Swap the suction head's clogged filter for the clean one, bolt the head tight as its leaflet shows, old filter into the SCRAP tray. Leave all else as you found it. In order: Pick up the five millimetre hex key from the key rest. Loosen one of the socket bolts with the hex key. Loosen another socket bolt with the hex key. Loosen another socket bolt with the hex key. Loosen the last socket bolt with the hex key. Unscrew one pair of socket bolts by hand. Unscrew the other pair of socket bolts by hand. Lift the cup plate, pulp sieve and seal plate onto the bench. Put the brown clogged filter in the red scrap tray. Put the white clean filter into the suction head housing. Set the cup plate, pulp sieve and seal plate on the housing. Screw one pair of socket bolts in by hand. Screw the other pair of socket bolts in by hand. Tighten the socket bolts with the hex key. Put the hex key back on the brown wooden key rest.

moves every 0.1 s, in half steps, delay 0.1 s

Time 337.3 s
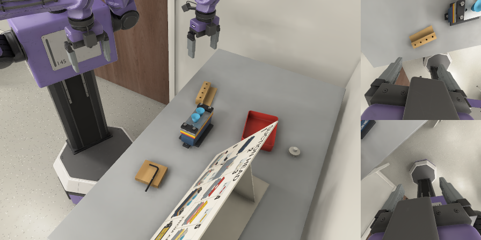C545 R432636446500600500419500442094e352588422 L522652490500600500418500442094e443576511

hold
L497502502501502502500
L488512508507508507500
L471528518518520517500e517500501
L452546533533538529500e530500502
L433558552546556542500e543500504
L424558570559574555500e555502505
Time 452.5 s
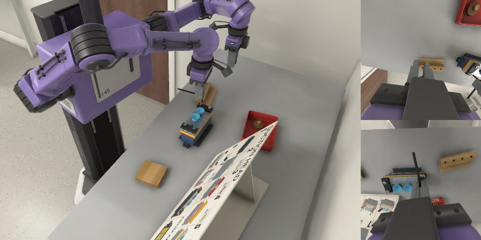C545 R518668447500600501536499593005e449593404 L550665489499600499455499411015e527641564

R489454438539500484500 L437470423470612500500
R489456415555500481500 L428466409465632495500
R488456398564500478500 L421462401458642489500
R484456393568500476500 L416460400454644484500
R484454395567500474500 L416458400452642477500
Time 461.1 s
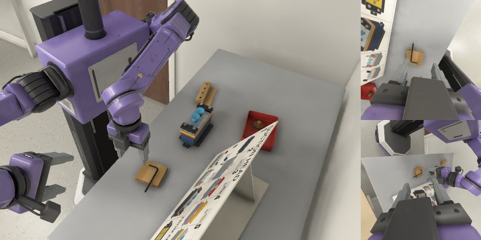C545 R439632343526571566526429566059e364625355 L469664376500600500408500538059e500602454

done
